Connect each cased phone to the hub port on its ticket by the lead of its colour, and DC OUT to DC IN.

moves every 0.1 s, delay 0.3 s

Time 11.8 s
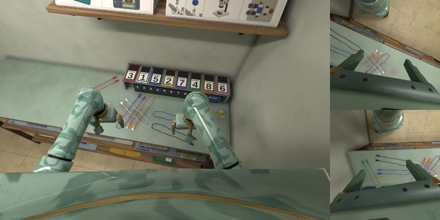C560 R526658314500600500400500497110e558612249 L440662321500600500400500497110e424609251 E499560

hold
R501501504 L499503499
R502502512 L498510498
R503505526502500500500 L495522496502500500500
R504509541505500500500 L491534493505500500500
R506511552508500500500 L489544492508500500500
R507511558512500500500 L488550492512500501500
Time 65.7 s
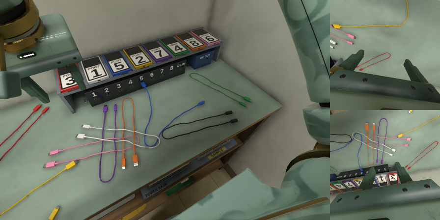C552 R454554300487597521415500447055e529491314 L383586259487597522413500451110e377545176 E471552

hold
hold
hold
E509500
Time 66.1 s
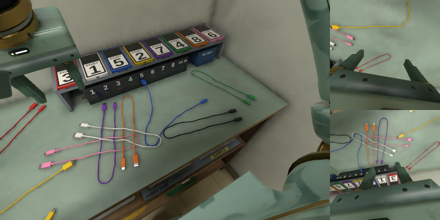C552 R455551298487597522415500447055e530487312 L384583257487597523413500451110e377543175 E471552

E532500
E559500
E574500
E567500
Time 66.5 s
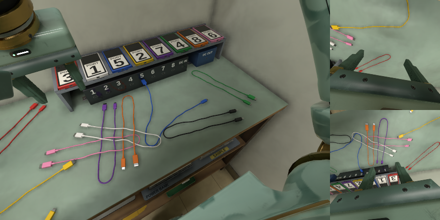C552 R458551300488597523413500450055e533487310 L385583263488597523411500454110e375543180 E474552

E543500
hold
hold
hold
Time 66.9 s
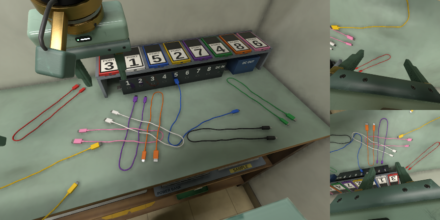C552 R478551310494597525403500475055e553487300 L397583292495597525402500479110e367543215 E489552

hold
hold
hold
R508502500
R517505502
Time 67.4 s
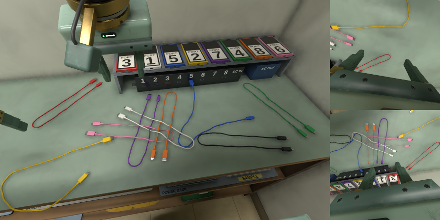C552 R481551311495597525402500479055e556487298 L400583297496597525401500483110e366543221 E491552

R531508504
R544512505500498500500
R551514506500494500500
R554515507500490500497
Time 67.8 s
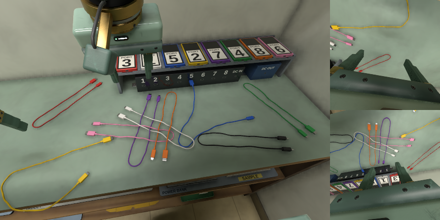C552 R489554312495597525402500479055e564488299 L400583297496597526401500483110e366543221 E491552

R554516507500483500500
R554516506500477499497
R552516506500471499500
R549515505500467499500
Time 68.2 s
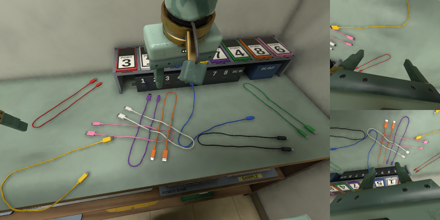C552 R512560315489596524407499463052e590498300 L400583297496597526401500483110e366543221 E491552

R546514504500465499500
R542513503500464499495
R539513503500464499500
R537512503500464499500
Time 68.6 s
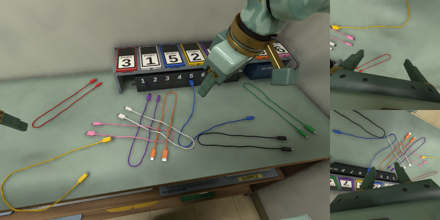C552 R533567318479596517435499424050e615517292 L400583297496597526401500483110e366543221 E491552

R536512502500464499500
R535511502501464499495
R535511502501464499500
R534511501500464499500
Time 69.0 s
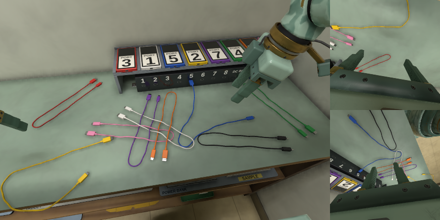C552 R550572319474596503485500401045e627528282 L400583297496597526401500483110e366543221 E491552

R534511501500464500500
R533511501500464500496
R533511501500464499500
R533511502501464499500
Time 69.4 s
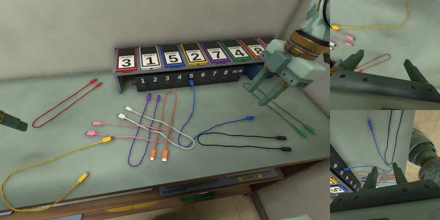C552 R565577320475596490539500408040e631533276 L400583297496597526401500483110e366543221 E491552

R534511502501464500500
R534511502500464500495
R535512502500464499500
R535512502501464499500
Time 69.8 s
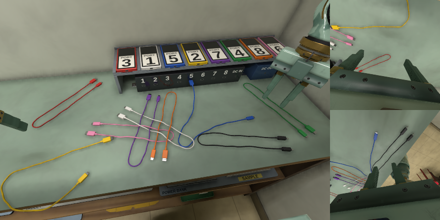C552 R580582322484596479582501443036e632536275 L400583297496597526401500483110e366543221 E491552

R536513503501464499500
R537514503500464499495
R540516503500464500500e503503494
R543519503501466500500e505503489
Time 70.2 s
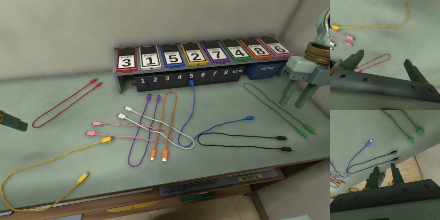C552 R596588323498597474600500494031e633538274 L400583297496597526401500483110e366543221 E491552

R544522503501472500500e505503489
R543525502500478499500
R537525501501487499500
R527522500501494500500
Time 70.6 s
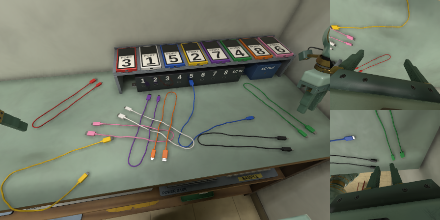C552 R615597325510597476590501543026e634539270 L400583297496597526401500483110e366543221 E491552

R516516499
R507509499
R502504500
hold
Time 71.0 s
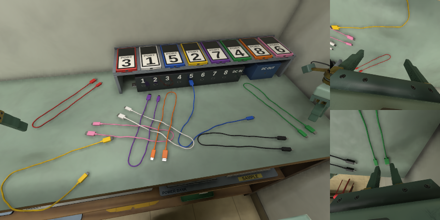C552 R627607325514597478584501554026e635541268 L400583297496597525401500483110e366543221 E491552

hold
hold
hold
hold
R499499499
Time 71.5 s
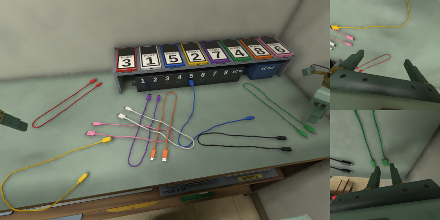C552 R628608325514597478584500554026e636541268 L400583297496597525401500483110e366543221 E491552

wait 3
R500506500500502500500
R501514499500504500500
R502520498500503500500
R503523496500502499500
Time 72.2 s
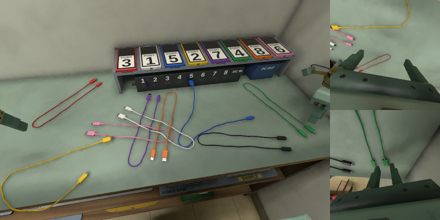C552 R627608325514597478584500554026e635541268 L400583297496597525401500483110e366543221 E491552

R502518496
R501510498501501500500
R500504499
hold
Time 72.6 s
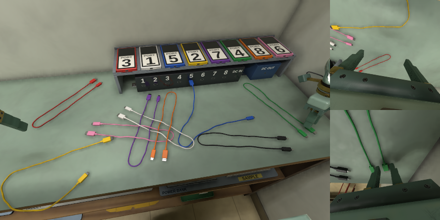C552 R628617324514596477587500550026e635543268 L400583297496597525401500483110e366543221 E491552

hold
R500503499500500500474
hold
hold
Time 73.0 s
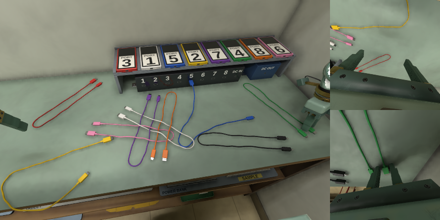C552 R629618324513597478587500549026e635543268 L400584297496597526401500483110e366543221 E491552

hold
hold
hold
R501502503
R499500507
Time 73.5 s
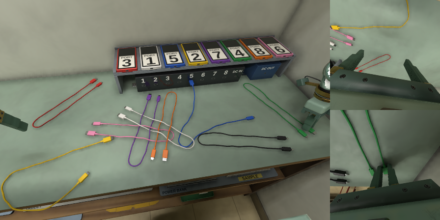C552 R628618324512597478587500549015e636543268 L400584297496597526401500483110e366543222 E491552

R495497512
R490493515
R483485515500502500500
R476478514500506500500
R468476511500514500500
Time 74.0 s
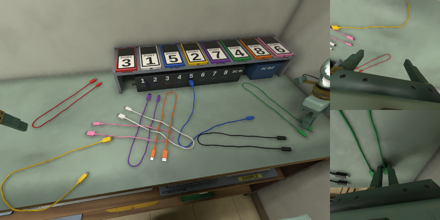C552 R626617328513597478587500549015e633544272 L400583297496597525401500483110e366543221 E491552

R461478509500523500500
R461483507500530500500
R463488506500534501500
R465491506500536501500
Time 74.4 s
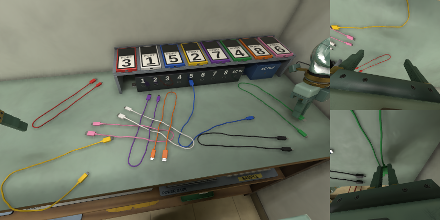C552 R614608333509597476594499535015e630543278 L400583297496597525401500483110e366543221 E491552

R467493506500537501500e495494508
R468495506500537500500e497494504
R469495506501536500500e498496503
R470496506501536500500
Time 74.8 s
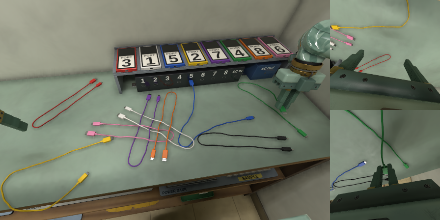C552 R598603336496597475599500483015e627541283 L400583297496597525401500483110e366543221 E491552

R471496506500536501500
R471496506500536501500
R471497507500537500500
R471497507500537500500
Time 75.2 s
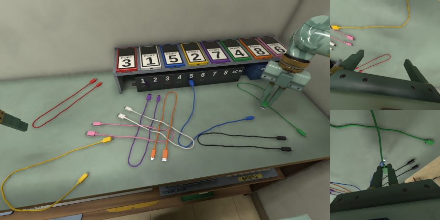C552 R584602338484597482574500433015e626540284 L400584297496597525401500483110e366543221 E491552

R471497507501536500500
R472498507501536500500
R472499508500536500500e494494508
R472499508500536500500e491494511
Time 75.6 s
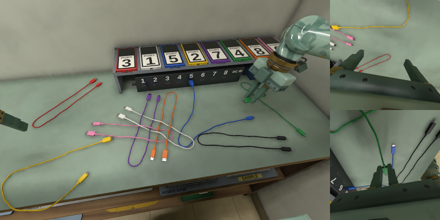C552 R569600342476597495521500402015e625539286 L400584297496597525401500483110e366543221 E491552

R472499508500537500500e489494513
R471500508500537501500
R471500508500536500500
R470500509500536500500
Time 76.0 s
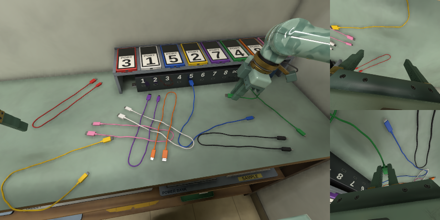C552 R558600345477597507472500404015e621537291 L400584297496597525401500483110e366543221 E491552

R468501509500537500500
R465502511500536500500
R462505513500534500500
R459509516500529501500
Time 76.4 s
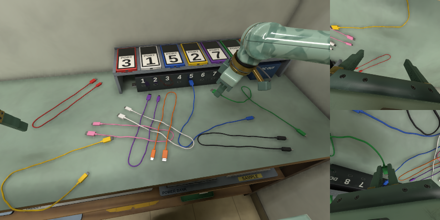C552 R545600348485597518426500433015e611534300 L400584297496597525401500483110e366543221 E491552

R458511518501522501500
R465513518501513500500
R474514517500505500500
R486510513500501501500
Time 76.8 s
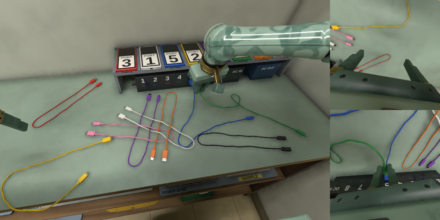C552 R528604355495597522403500474015e591533311 L400584297496597525401500483110e366543221 E491552

R495506507
R499503503
hold
hold
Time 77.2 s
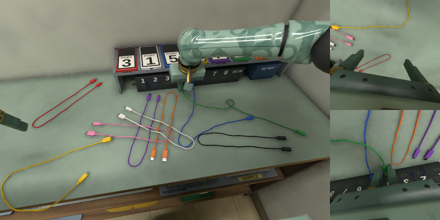C552 R518609361496597523402501482015e581537314 L400584297496597525401500483110e366543221 E491552

hold
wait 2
R501499499
Re500496500
hold
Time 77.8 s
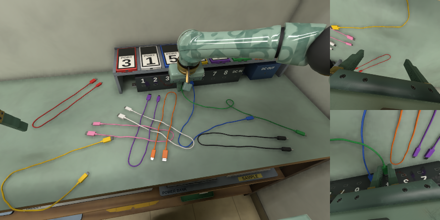C552 R517609362496597523402500482015e581537314 L400584297496597525401500483110e366543221 E491552

hold
R499500503501501500500
R499501506
R499502508501500501500
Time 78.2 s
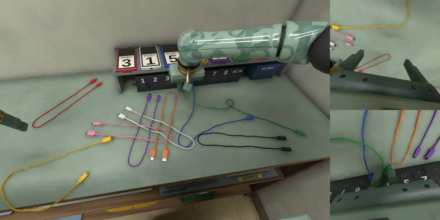C552 R518609361496597523402500482015e581536314 L400584297496597525401500483110e366543221 E491552

R498501509502500501500
R498500510
R499500510502500500500
R499500510
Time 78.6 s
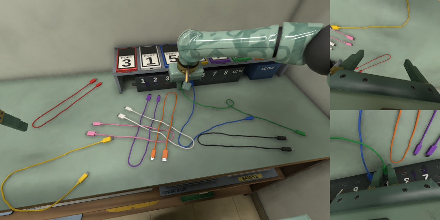C552 R517610365496597525401500483015e579537314 L400583297496597525401500483110e366543221 E491552

R499500510503500500500
R499500511504501501500
R499500510505501501500
R499500510503500501500
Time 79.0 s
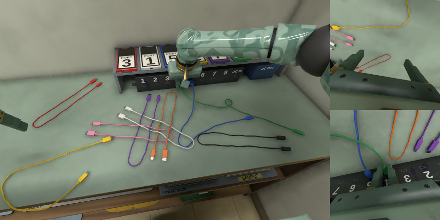C552 R516610369496596527401500483015e577538315 L400583297496597526401500483110e366543222 E491552

R499499509500500500500
R500499506499500500500
R500499502499500500500
hold
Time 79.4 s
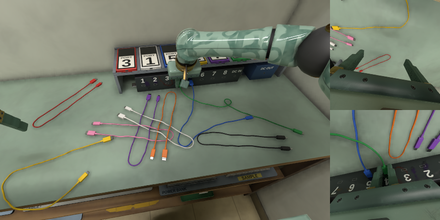C552 R516610369496597526401500483015e576539316 L400583297496597526401500483110e366543222 E491552

R500499502
hold
hold
R500499500
R500500499
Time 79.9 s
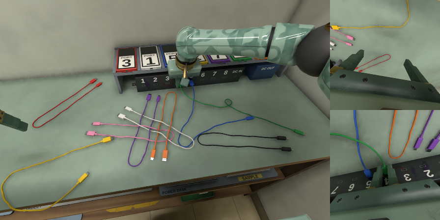C552 R516610368496597524401500483015e576538315 L400583297496597526401500483110e366543222 E491552

R501499498
hold
hold
R500499498499500500511
hold
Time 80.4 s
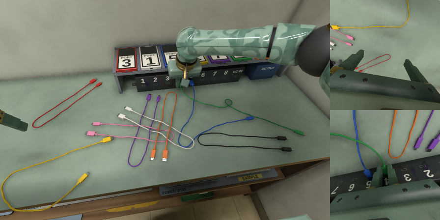C552 R516610368496597525401500483015e577538315 L400584297496597525401500483110e366543221 E491552

hold
hold
hold
R500493498
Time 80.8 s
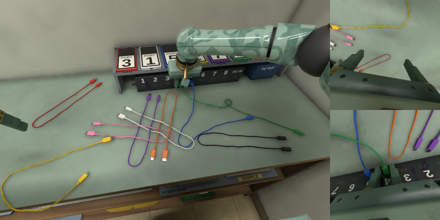C552 R516610368496597524401500483026e577538315 L400584297496597525401500483110e366543221 E491552

R497485495
R491473490
R483463485
R473460481501500500500
R465463479
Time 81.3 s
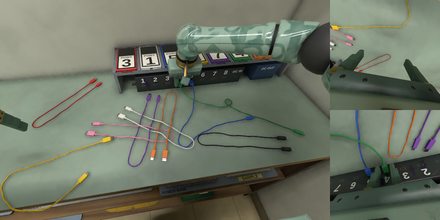C552 R515606366496597524401500483026e577534315 L400584297496597525401500483110e366543221 E491552

R462470480
R464478483500500500500e472481499
R473486488
R483492493
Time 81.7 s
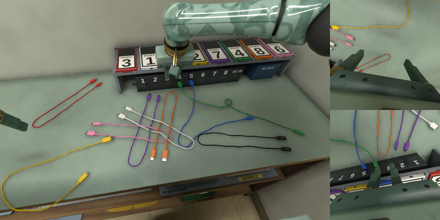C552 R503589358496597525401500483026e569524315 L400584297496597525401500483110e366543221 E491552

R492496496
hold
R501500500
hold
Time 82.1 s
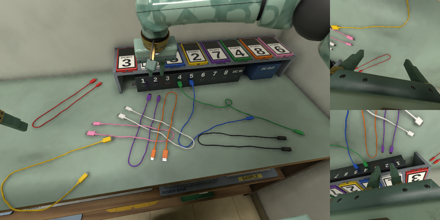C552 R492583353496597525401500483026e562520314 L400583297496597525401500483110e366543221 E491552

hold
hold
B501497496
B502488484
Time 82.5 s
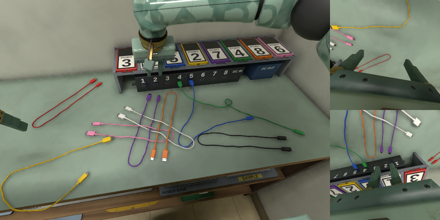C552 R492584353496597525401500483026e562520314 L400583297496597525401500483110e366543221 E491552

B503475467
B505464452
B506456441
B505452436
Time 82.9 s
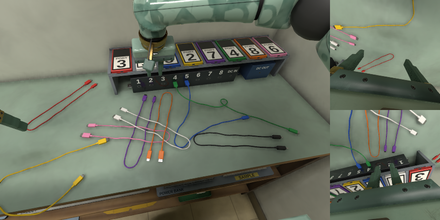C552 R493584353496597526401501483026e563520314 L401584297496597526401501483110e367543222 E491552

B505452436
B505456442
B505464452
B503475466
